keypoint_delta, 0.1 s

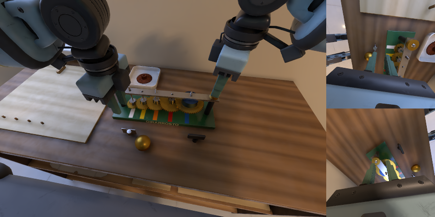R 145 245 257, -1 100 1, -45 0 -89, 30. L -118 278 225, 1 100 1, 29 -1 96, 24. Base. Head 9 52. Camera 1196, 0 79 61, 100 0 0

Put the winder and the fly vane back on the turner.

R479502462495500502505500497 L507535479495499501505499498 B500500500 E499500
